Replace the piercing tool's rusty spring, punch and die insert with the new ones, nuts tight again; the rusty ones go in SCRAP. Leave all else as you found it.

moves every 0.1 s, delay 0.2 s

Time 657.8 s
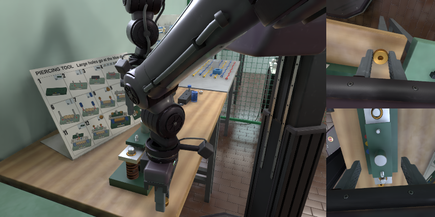C523 R488568392500600500406500535072e475468457 L501603349500600500475500403027e525489293

R501520501 L502503501500500500500
R501512501500500500460
R501506501500500500460
R501501501500500500460
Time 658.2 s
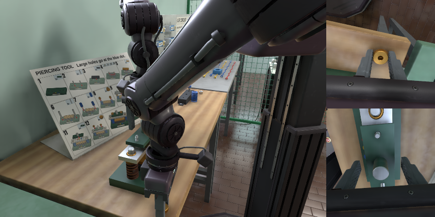C523 R488579392500600500406500535072e474475455 L501607349500600500476500403027e524492294

R501499501
R501499501499500500460
R501499501499500500460
R500499501500500500490
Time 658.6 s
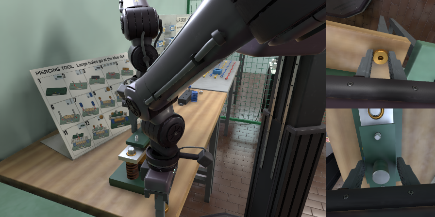C523 R488581392500600500406500535052e474476455 L501607349500600500476500403027e524492294

R500500501500500500490
R501499501500500500490
hold
hold
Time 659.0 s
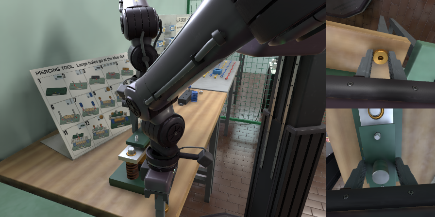C523 R488581392500600500406500535052e474476455 L501607349500600500476500403027e524492294

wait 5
R502492502e500494502 L501501501500500500515
R502484502e501488501
R501475501
R501471503
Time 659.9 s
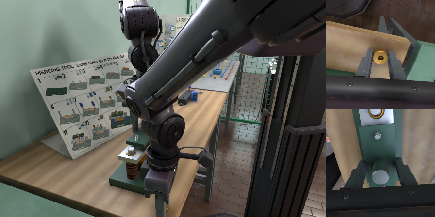C523 R489580392501600500406500535052e474475455 L501607349500600500476500403027e525492294

R506471513 L500499501
R512478526 L500497501
R517489539 L501492502
R520499548e504497538 L501486502500502500530
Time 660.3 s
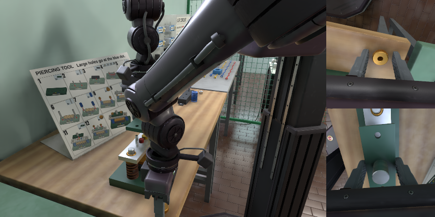C523 R490568396500600500406500535052e475467463 L501607349500600500476500403042e525492294

R522506551e506501540 L499481501500510500500
R522509550e508505542 L498478501500521500500
R522512549500500500500e511508542 L498479501500535500500
R521514549e515510544 L497480501500545500500
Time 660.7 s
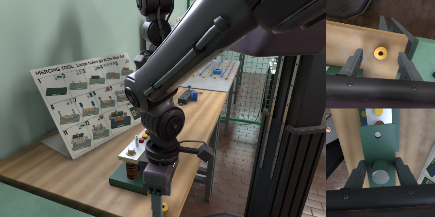C523 R497569414500600500406500535052e476467476 L501602349500600500469500405071e525489293

R521517548 L496482500499549500500e498489500
R521519547e527524553 L496482501499550500500
R521522545e539535559 L497483501500549500500
R520526543500501500500e552536559 L497483501500549500500e499487499
